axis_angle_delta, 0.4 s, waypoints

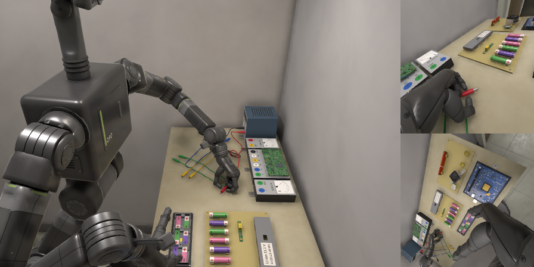R 301 -264 252, 19 94 -29, 23 -33 -92, 96, tips 15 -12 123, 21 106 124, 4 106 125, -13 107 122, -28 104 102. L 385 195 -4, -17 -37 -91, -90 43 0, 10, tips 18 -29 106, 18 -65 108, 6 -44 74, -10 -40 66, -21 -39 59. Base. Camera 441 -748 835, -13 84 -52, 99 16 1

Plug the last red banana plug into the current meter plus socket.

right position: 0.1 0.0 0.0; rotation: -0.72 0.69 -0.06 0.1
left position: 0.0 0.0 0.1; rotation: 0.28 0.95 -0.15 0.2; gripper: 0.1; thumb: 0.0 -0.5 0.0; index: 0.1 0.9 0.0; middle: 0.0 0.0 0.0; ring: 0.0 0.0 0.0; little: 0.0 0.0 0.0
